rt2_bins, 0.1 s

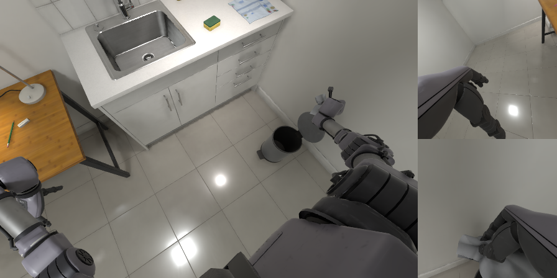R 183 -879 849, 43 -41 -81, -69 -72 0, 0, tips 15 28 124, 20 42 123, 5 45 62, -12 43 56, -28 40 51. L 585 426 971, 6 -2 -100, 50 -86 4, 96, tips 15 12 123, 26 -105 124, 5 -106 125, -16 -106 122, -40 -102 103. Base. Camera 203 -36 1638, 28 -23 -93, -64 -77 0

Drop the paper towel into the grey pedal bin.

0 128 128 120 128 128 128 255 128 128 128 128 128 128 128 128 128 128 128 128 128 128 128 128 127 119 128 128 128 0 128 128 128 128 128 128 128 128 128 128 128 128 128 128 128 128 128 128
